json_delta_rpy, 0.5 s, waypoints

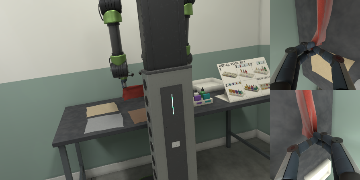R 480 -56 957, 53 -2 -85, 84 -4 53, 0, tips 0 0 140, 12 3 143, -12 7 145. L 488 153 953, 52 -3 -85, -85 5 -52, 0, tips 0 4 141, 12 -8 145, -12 -1 142. Base. Camera -1140 373 1331, 95 -18 -25, -21 -97 -12

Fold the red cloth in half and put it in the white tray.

{"right": {"position": {"x": 36.1, "y": -34.9, "z": 30.4}, "rotation": {"roll": -0.3, "pitch": -6.1, "yaw": 0.6}, "thumb": {"thumb_x": 0.0, "thumb_y": 13.4, "thumb_z": -8.1}, "index": {"index_x": 0.0, "index_y": -11.0, "index_z": -5.9}, "middle": {"middle_x": 0.0, "middle_y": -15.4, "middle_z": -7.9}}, "left": {"position": {"x": 31.8, "y": -33.7, "z": 32.1}, "rotation": {"roll": -0.5, "pitch": -6.8, "yaw": 1.0}, "thumb": {"thumb_x": 0.0, "thumb_y": -15.7, "thumb_z": -9.1}, "index": {"index_x": 0.0, "index_y": 16.2, "index_z": -7.2}, "middle": {"middle_x": 0.0, "middle_y": 8.9, "middle_z": -5.0}}}
